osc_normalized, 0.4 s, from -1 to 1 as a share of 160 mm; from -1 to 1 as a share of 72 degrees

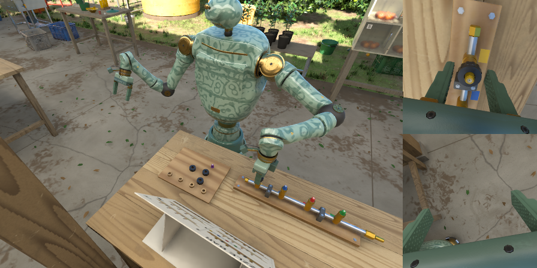R 409 -501 142, 48 0 -88, 0 -100 0, 110. L 423 402 101, 0 0 -100, -100 -4 0, 44. Base. Camera 967 521 791, -59 -45 -67, -60 80 0

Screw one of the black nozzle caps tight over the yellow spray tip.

[0.000, 0.000, 0.000, 0.000, 0.000, 0.000, -1.00, -0.003, 0.000, 0.004, -0.002, -0.002, 0.665, 0.21, 0.000, 0.000, 0.000]
